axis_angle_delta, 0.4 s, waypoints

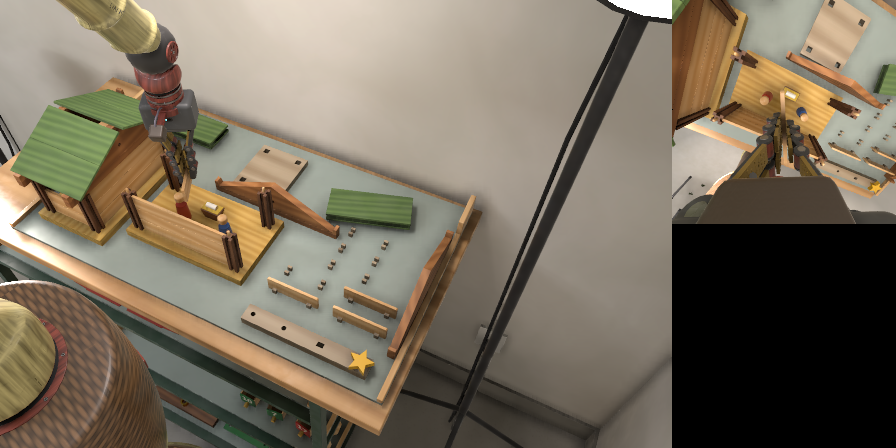R 492 197 204, 1 -2 -100, 69 -72 2, 5. Base. Camera 95 -572 1025, 47 43 -77, 68 -73 0

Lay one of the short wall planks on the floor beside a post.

position: -2.4 9.4 0.5; rotation: 0.03 0.02 -1.00 22.7; gripper: 0.0
